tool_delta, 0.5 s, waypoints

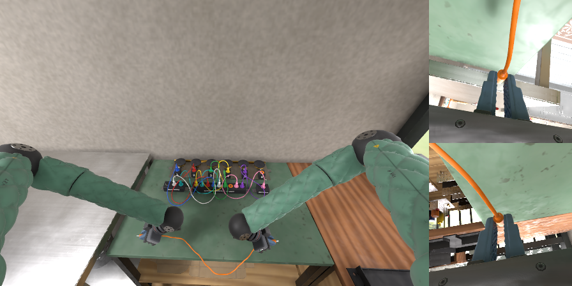R 243 739 322, 71 71 7, -10 -1 100, 11. L -308 740 346, -71 70 4, -3 3 -100, 11. Base. Camera 812, 0 58 81, 100 0 0

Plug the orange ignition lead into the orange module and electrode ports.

R455516492500551513489 L598486349498542449489 B500500500
